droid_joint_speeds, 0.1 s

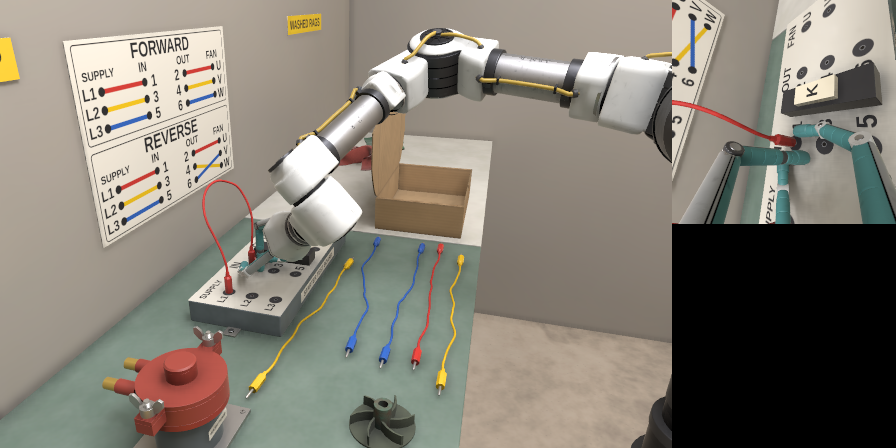R joints 103 21 -115 92 -136 88 116, 719 -160 68, 67 -48 -57, -46 33 -82, 33, tips 0 28 181, 18 10 199, -18 9 199. Torso joints 290. Base. Camera 313 638 514, 27 -88 -40, -96 -29 0

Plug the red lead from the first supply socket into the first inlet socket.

[0.25, 0.08, 0.10, -0.04, 0.34, 0.00, -0.24, 0.81, 0.000, 0.000, 0.000, 0.000, 0.000, 0.000, -0.002, 0.010, -0.001, -0.010, 0.000, 0.000, 0.00]
